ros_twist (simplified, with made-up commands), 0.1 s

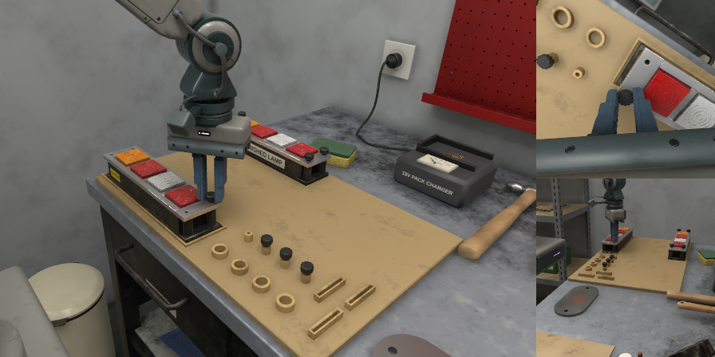R 431 154 79, 0 -1 -100, -61 79 0, 16. Base. Camera 110 -321 415, 60 65 -48, 75 -66 5

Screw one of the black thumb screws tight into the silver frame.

twist: {linear: {x: -0.001, y: 0.001, z: 0.000}, angular: {x: -0.08, y: -0.04, z: -0.04}}
gripper: {position: 0.030}
cmd_vel: {linear: {x: 0.000, y: 0.000}, angular: {z: 0.00}}
